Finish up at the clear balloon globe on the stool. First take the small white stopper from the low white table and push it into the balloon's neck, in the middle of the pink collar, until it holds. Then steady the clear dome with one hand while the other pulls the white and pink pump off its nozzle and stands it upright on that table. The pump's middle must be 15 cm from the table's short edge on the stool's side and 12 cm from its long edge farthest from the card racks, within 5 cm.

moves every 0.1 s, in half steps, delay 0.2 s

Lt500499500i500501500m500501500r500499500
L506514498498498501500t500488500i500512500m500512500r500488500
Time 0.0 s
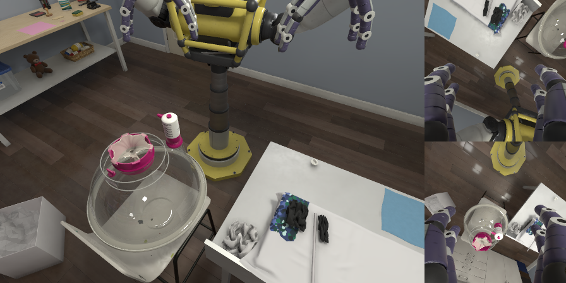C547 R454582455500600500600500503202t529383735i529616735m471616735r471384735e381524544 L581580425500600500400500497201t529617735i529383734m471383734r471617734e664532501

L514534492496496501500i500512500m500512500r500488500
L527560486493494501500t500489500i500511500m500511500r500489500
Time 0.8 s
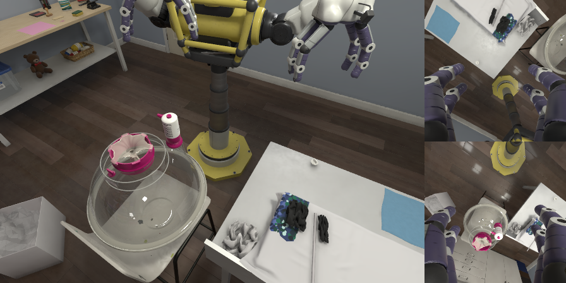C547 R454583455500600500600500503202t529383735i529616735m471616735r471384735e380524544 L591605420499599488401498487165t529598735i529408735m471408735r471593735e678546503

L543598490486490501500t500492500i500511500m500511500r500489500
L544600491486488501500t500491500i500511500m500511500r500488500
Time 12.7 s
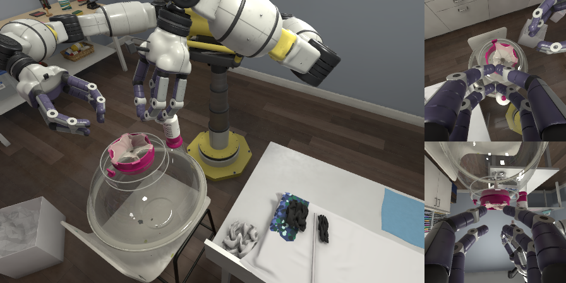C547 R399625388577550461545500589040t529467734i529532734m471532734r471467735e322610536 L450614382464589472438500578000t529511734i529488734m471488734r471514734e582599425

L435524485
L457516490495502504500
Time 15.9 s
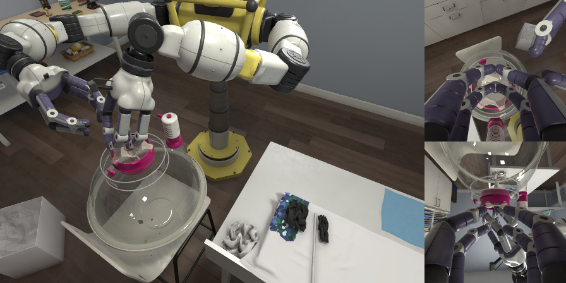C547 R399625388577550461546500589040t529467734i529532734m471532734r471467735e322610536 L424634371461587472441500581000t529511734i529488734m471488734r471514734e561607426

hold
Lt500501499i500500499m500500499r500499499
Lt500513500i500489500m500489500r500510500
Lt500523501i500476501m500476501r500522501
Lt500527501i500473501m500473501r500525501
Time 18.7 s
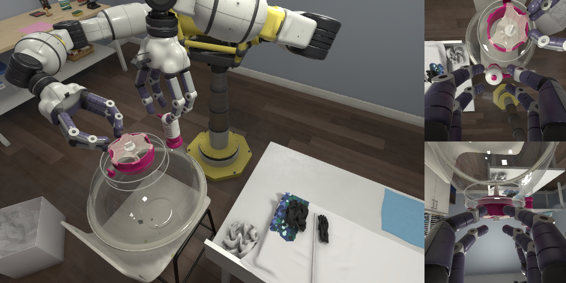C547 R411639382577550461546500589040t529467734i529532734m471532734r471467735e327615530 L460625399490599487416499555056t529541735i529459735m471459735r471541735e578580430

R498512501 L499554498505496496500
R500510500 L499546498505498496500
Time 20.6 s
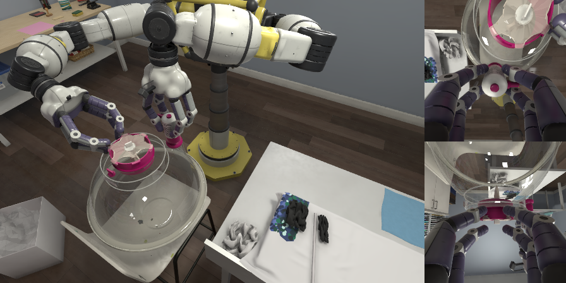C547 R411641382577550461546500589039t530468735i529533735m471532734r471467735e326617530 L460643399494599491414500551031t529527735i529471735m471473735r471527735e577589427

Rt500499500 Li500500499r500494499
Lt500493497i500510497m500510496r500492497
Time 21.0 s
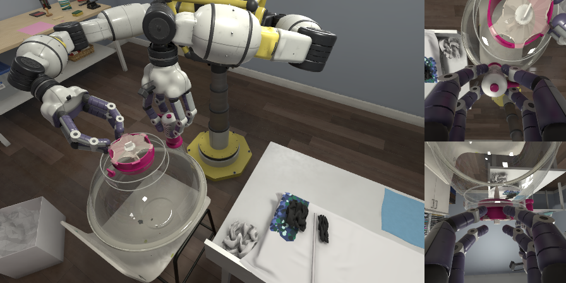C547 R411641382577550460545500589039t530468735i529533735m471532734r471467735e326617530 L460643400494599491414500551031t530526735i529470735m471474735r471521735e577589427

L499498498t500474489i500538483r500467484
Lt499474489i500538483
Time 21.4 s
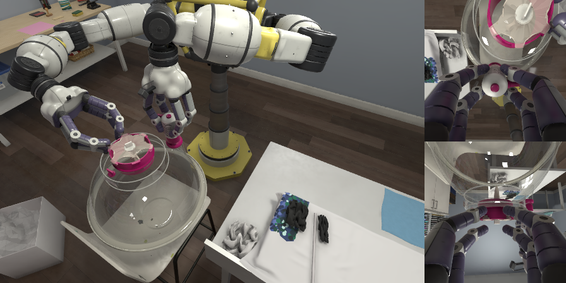C547 R411641382577550460546500589039t530467735i529532735m471532734r471467735e326617530 L460643399494599491414500551025t531524734i529473734m471481733r471517733e577589427

Lt499481492i500529488m500523490r500479490
Lr500479491
Rt500499500
Ri500502501
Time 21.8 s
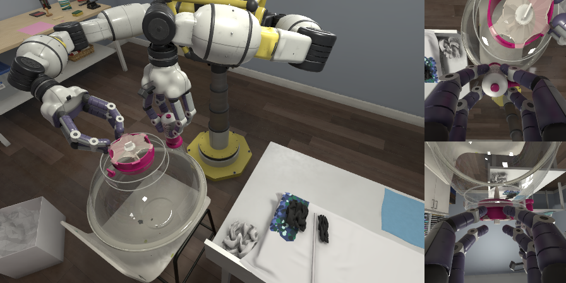C547 R411641382577550460546500589040t529467735i529533734m471532734r471467735e326617530 L460643399495599491414500551025t531524734i529473734m471481733r471517733e577589427

hold
L499498498
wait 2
L500496500t498476490i501535485m501528487r501473488
L500494500t498473488i501538482m501532485r501470485
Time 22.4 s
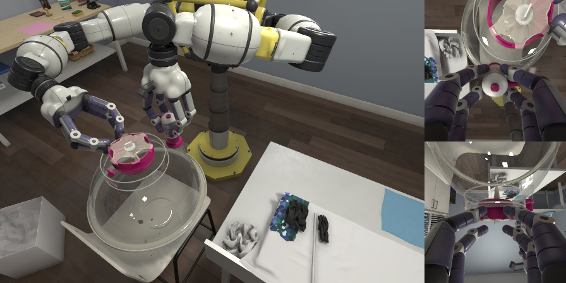C547 R411641382577550460546500589040t529467734i529533734m471532734r471467735e326617530 L460643399495599491414500551025t531524734i529473734m471481733r471517733e577589427

L499492498t498474489i501537483m501531486r501471486
Ri500502502 L499492498t498480492i501530488m501523490r501479491
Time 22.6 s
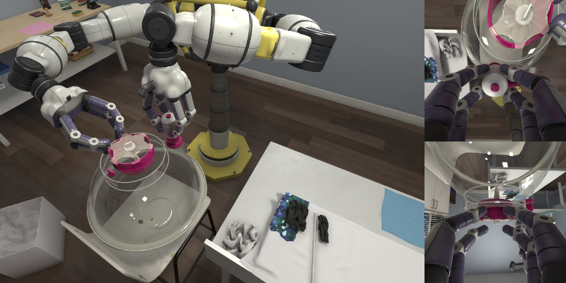C547 R411641382577550460546500589040t529467734i529533734m471532734r471467735e326617530 L460643399495599491414500551025t531524734i529473734m471481733r471517733e577589427

L499490498t498479491i501531487m501524489r501477490
L500488500t498476490i501535485m501528487r501474488
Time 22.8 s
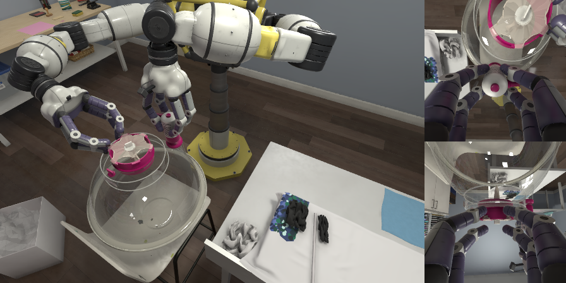C547 R411641382577550460546500589040t529467734i529533734m471532734r471467735e326617530 L460642399495599491414500551025t531524734i529473734m471481733r471517733e577588428

Ri500503501 L500482500t498473488i501538482m501532485r501470485
Rt500501500 L499476498t498472487i501540481m501534484r501468484
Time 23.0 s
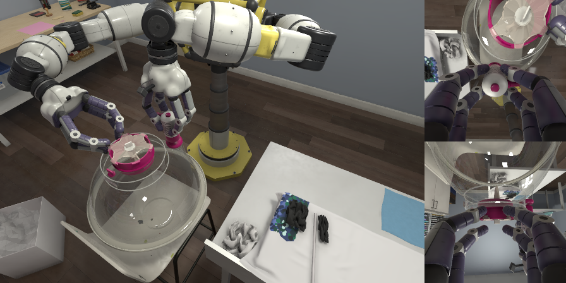C547 R411641382577550460546500589040t529467734i529532735m471532734r471467735e326617530 L460641399495599491414500551025t531524734i529473734m471481733r471517733e577588428

L499466498i501540481m501534484r501468484
L498462501t498473488i501540481m501534484r501469485
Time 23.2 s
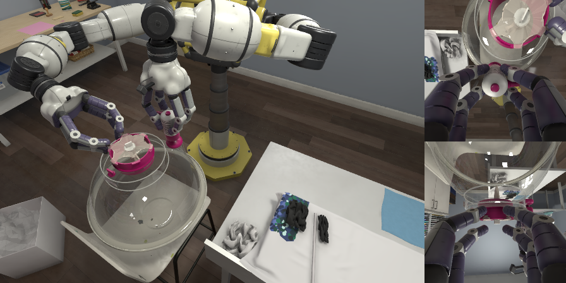C547 R411641382577550461546500589040t529467734i529532735m471532734r471467735e326617530 L460639399495599491414500551025t531524734i529473734m471481733r471517733e577587428

L498462501
L500468500t498475489i501537483m501530486r501471487
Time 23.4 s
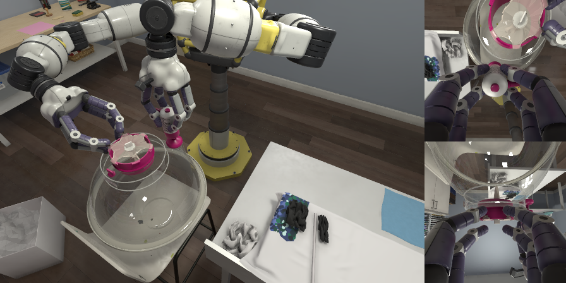C547 R411641382577550461546500589039t529468734i529532735m471532734r471467735e326617530 L460635399495599491414500551025t531524734i529473734m471481733r471517733e576585428

L502478499t498479492i501531487m501524490r501478491
Lt498477490i501535485m501528488r501474488
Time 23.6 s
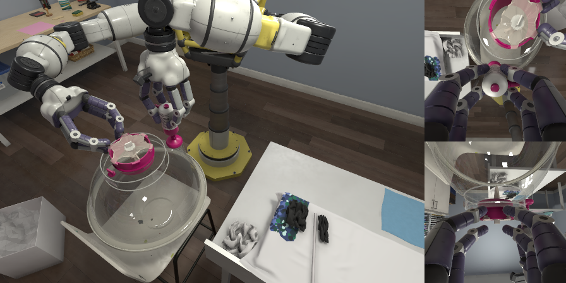C547 R411641382577550461546500589039t529468734i529532735m471532734r471467735e326617530 L460632399494599491414500551025t531524734i529473734m471481733r471517733e575584429

Ri500503500 Lt498473488i501539482m501532485r501470485
Lt498472487i501540481m501533484r501468484
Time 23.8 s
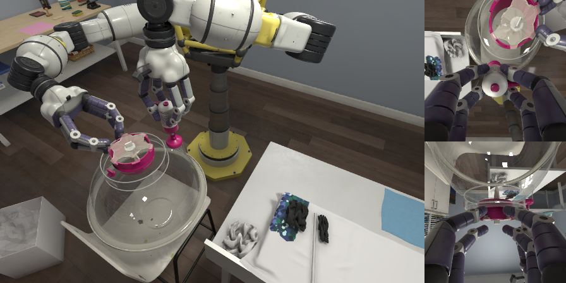C547 R411641382577550461546500589039t529468734i529532735m471532734r471467735e326617530 L460630399494599491414500551025t531524734i529473734m471481733r471517733e575582429

Li501540481m501533484r501469484
Rt500499500i500503501 Li501540481m501533484r501469485
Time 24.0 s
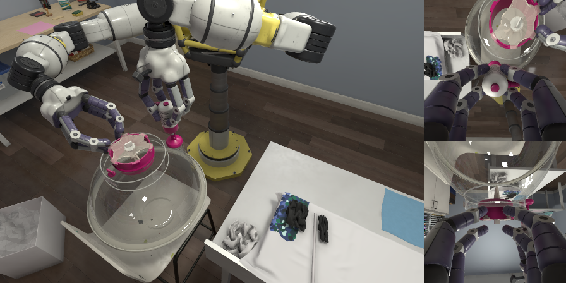C547 R411641382577550460546500589039t529468734i529533734m471532734r471467735e326617530 L460630399494599491414500551025t531524734i529473734m471481733r471517733e575582429

Li501540481m501533484r501469485
L500500500i501540481m502533484r502469485
Li502540481m502533484r502469485
Li502540481m502533484r502469485
Li502540481m502533484r502469485
Li502540481m502533484r502469485
R501496502 L512498503i502540481m502533484r502469485
R501478502 L533498510i502541481m502533484r502469485e536488500
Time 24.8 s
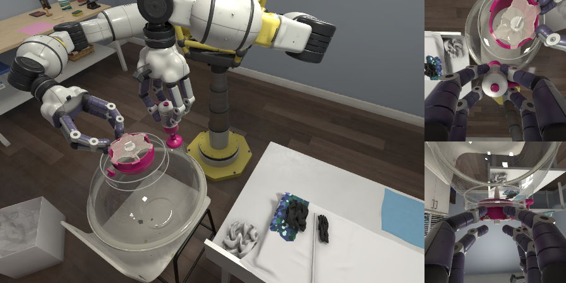C547 R411641382577550460546500589040t529467734i529533734m471532734r471467735e326617530 L460630399494599491414500551025t531524734i529473734m471481733r471517733e575582429

R497458502i500501500 L561496516i502541481m502533484r502469485e569472504
R492448506i500498500 L586494522i502540481m502533484r502469485e589478504
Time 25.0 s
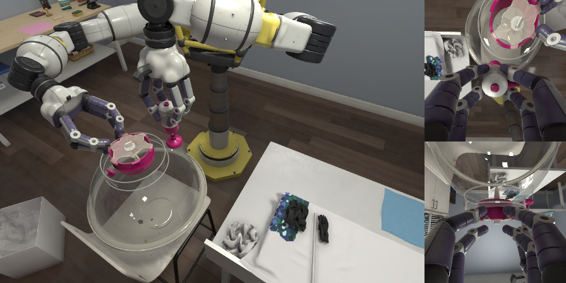C547 R411641382577550460546500589041t529467734i529534735m471532734r471467735e326617530 L461630400495599491414500551025t531524734i529473734m471481733r471517733e576582429

R483450511 L598496525i502540481m502533484r502469485e601496502
R468454515 L605504524i502541481m502533485r502469485e604508503
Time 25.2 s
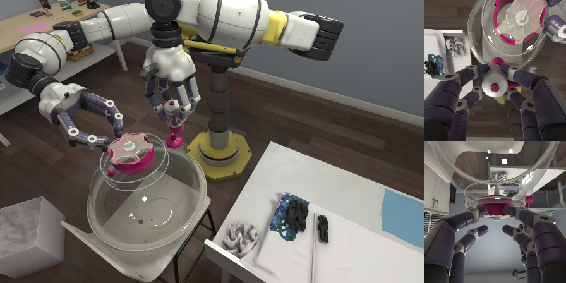C547 R411637382577550460546500589043t529467734i529535735m471532734r471467735e326615530 L467630401495599490414501551024t531524734i529473734m471481733r471517733e583580430

R456460522i500499499 L604506526i502541481m502533485r502469485e599512507
R445466527 L602508527506500498500i502541481m502533485r502469485e593516509
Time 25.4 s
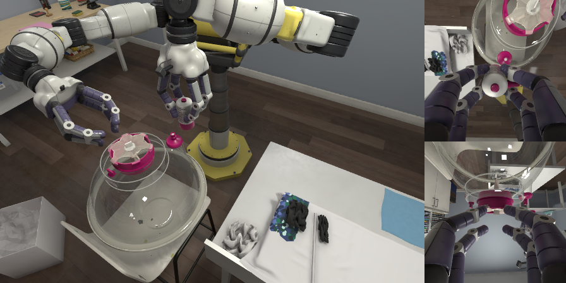C547 R409631383577550460546500589041t529467734i529534735m471532734r471467735e326612531 L477630404494599489414501551024t531524734i529473734m471481733r471517733e594579430

R443472531 L601516528i502541481m502533484r502469485e588516512
R442472530e482504522 L602522524i502541480m502533484r502469485
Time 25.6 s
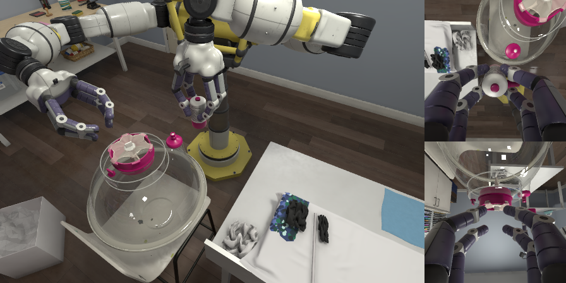C547 R405627385577550460546500589041t529467734i529533735m471532734r471467735e324610533 L489631407493599489414500551024t531524734i529473734m471481734r471517733e606580431

R442472530e487514515 L604526526i502541480m502533484r502469485
R444474529e488504514 L599528527i502541480m502533484r502469485
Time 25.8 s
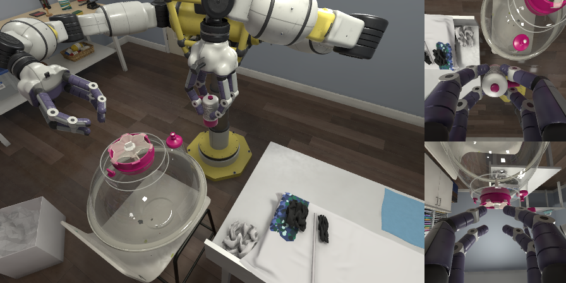C547 R398624389577550460546501589040t529467734i529533734m471532734r471467735e322609537 L499632410493599489414500551024t531524734i529473734m471481734r471517733e617582433

R447478526e490494513 L597536526i502540481m502533484r502469485
R456478522e491488515 L595538525i502540481m502533484r502469485
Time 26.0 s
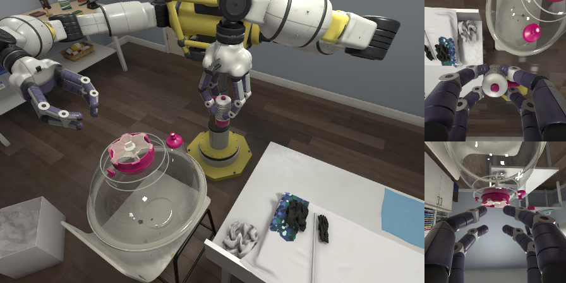C547 R392620392577550460546501589040t529467734i529533734m471532734r471467735e319610539 L510635413493599489414499551024t531524734i529473734m471481734r471517733e629585435

R470486516e495494509 L597544523i502541480m502533484r502469485
L591548523i502541480m502533484r502469485
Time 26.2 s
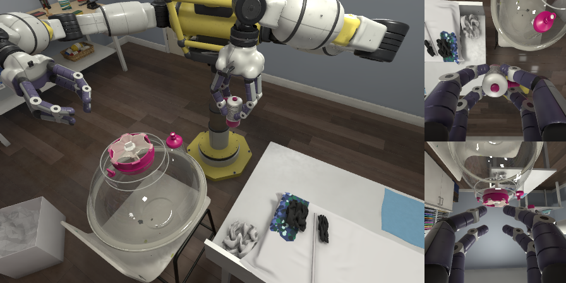C547 R386618395577550460546501589040t529467734i529533734m471532734r471467735e318610542 L520639416493599490414499551024t531524734i529473734m471481734r471517733e639588438

R500504500 L591556523i502541480m502533484r502469485
L587556521505500496500i502540481m502532484r502469485
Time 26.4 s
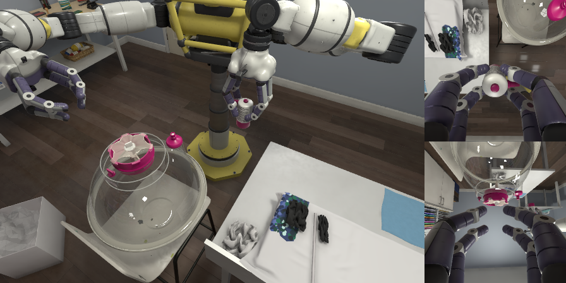C547 R382615397577550460546501589040t529467734i529533734m471532734r471467735e317609543 L531643418493599490414499551024t531524734i529473734m471481734r471517733e649592443

L586560522i502540481m503532484r503469485
L581564523i503540480m503532484r503469485
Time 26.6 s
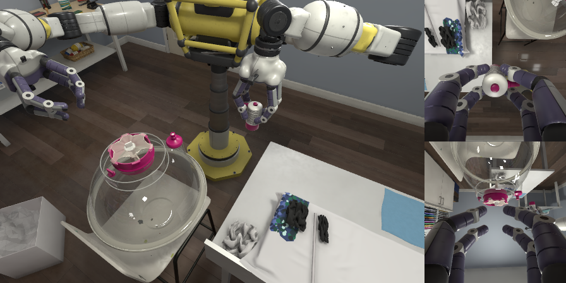C547 R382616397577550460546500589040t529467734i529533734m471532734r471467735e317609543 L540650421493599490414499551024t531524734i529473734m471481734r471517733e658597447

L580566521i503541480m503532484r503469485
L580568521i503541480m503532484r503470485
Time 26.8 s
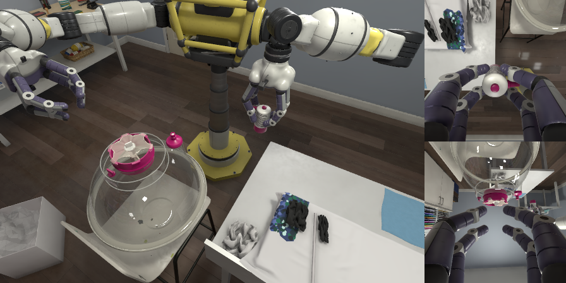C547 R382616397577550460546500589040t529467734i529533734m471532734r471467735e317609543 L550656424494599491414499551024t531524734i529473734m471481734r471517733e667602453

L577568521i503540481m503532484r503469485
L580570521i503540481m503532485r503469485
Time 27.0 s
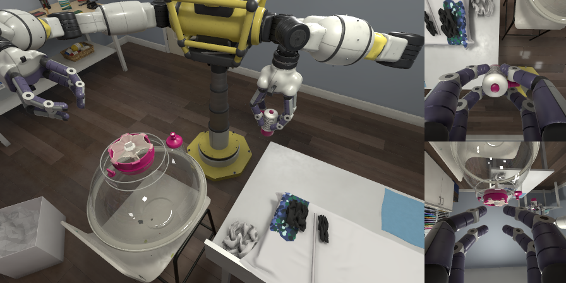C547 R382616397577550460546500589040t529467734i529533734m471532734r471467735e317609543 L558664426494599491414499551024t531524734i529473734m471481733r471517733e675607459

L577566521i503540481m503532485r503470485
L576564519i503540480m503532484r503470485
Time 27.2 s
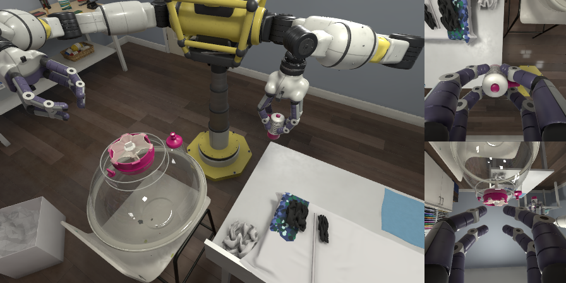C547 R382616397577550460546500589040t529467734i529533734m471532734r471467735e317609543 L567671428494599492414499551024t531524734i529473734m471481733r471517733e683611467

L576568519i503540480m503532484r503470485
L573572519i503540481m503532485r503470485
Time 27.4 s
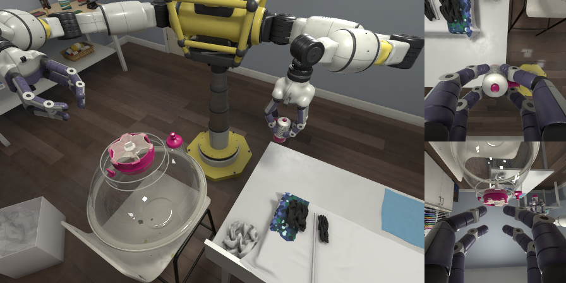C547 R382616397577550460546500589040t529467734i529533734m471532734r471467735e317609543 L575679430494600492414499551024t531524734i529473734m471481733r471517733e690615475

L568578518502498499500i503540481m503532485r503470485
L559582517i503540481m503532485r503470485
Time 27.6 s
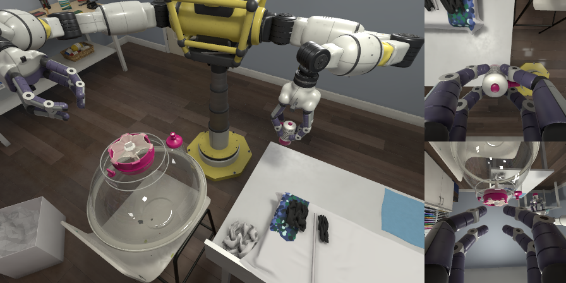C547 R382616397577550460546500589040t529467734i529533734m471532734r471467735e317609543 L583687433494600492414499551024t531524734i529473734m471481733r471517733e696618484

L549584515i503540481m503532485r503470485
L539582510499500498500i503540481m503532485r503470485
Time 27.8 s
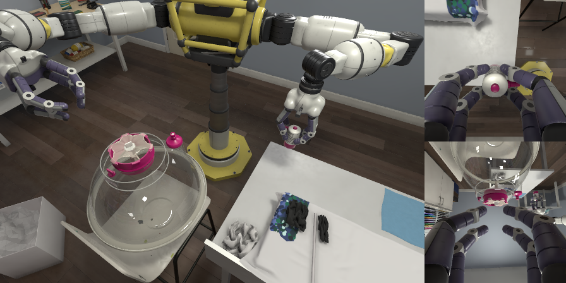C547 R382616397577550460546500589040t529467734i529533734m471532734r471467735e317609543 L591695435495600493414499551024t531524734i529473734m471481733r471517733e701620493

L529580508i503540481m503532485r503470485
L521582507i503540481m503532485r503470486
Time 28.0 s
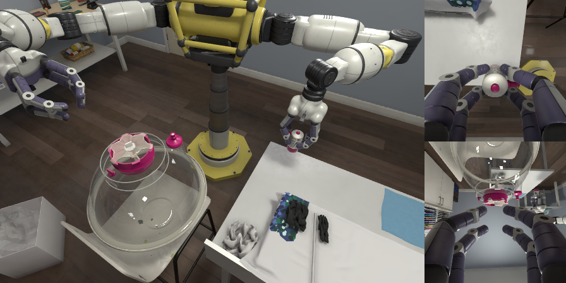C547 R382616397577550460546500589040t529467734i529533734m471532734r471467735e317609543 L596705436495600493414499551024t531524734i529473734m471481733r471517733e704622499

L514582505i503540481m503532485r503470486
L507582502i503540481m503532485r503470486
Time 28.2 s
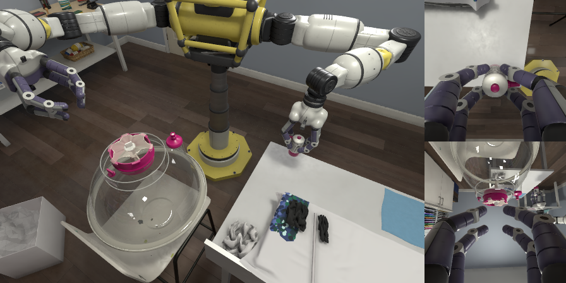C547 R382616397577550460546500589040t529467734i529533734m471532734r471467735e317609543 L600714437495600493414499551024t531524734i529473734m471481733r471517733e705622502

L501572502t497472487i503540481m503532485r503470486
L498556501i503540481m503532485r503470486
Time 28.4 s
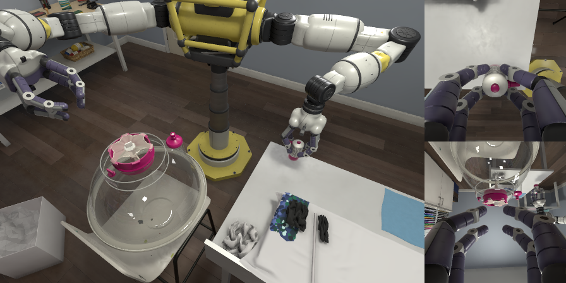C547 R382616397577550460546500589040t529467734i529533734m471532734r471467735e317609543 L602723438496600493414500551024t531524734i529473734m471481733r471517733e706622503

L500536500i503540481m503532485r503470486
L500526500i503540481m503532485r503470486
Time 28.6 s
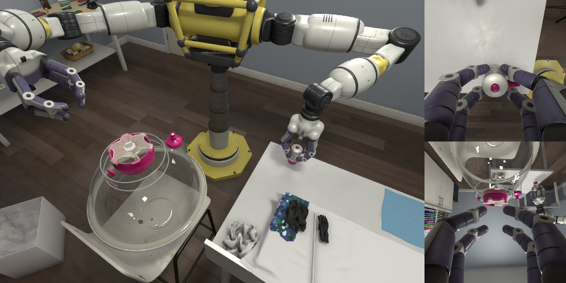C547 R382616397577550461546500589040t529467734i529533734m471532734r471467735e317609543 L602732438496600493414500551024t530524734i529474734m471481734r471517733e705623502

L499520498i503540481m503532485r503470486
L500516500i503540481m504532485r504470486
